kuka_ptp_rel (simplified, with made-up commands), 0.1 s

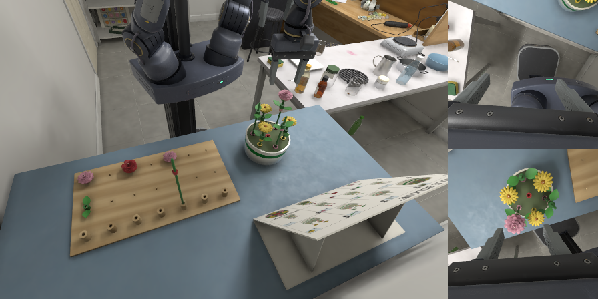R joints -25 47 16 63 -28 82 74, 518 39 284, 3 3 -100, -51 -86 -4, 65. L joints -32 -8 -6 110 -19 87 28, 297 194 351, 0 0 -100, 0 -100 0, 110. Torso joints 574. Camera 863 -456 632, -49 41 -76, 59 81 6

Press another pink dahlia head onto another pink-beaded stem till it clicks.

R: PTP_REL {A1 2.55, A2 -2.63, A3 0.40, A4 4.74, A5 -0.10, A6 -1.97, A7 -4.00}
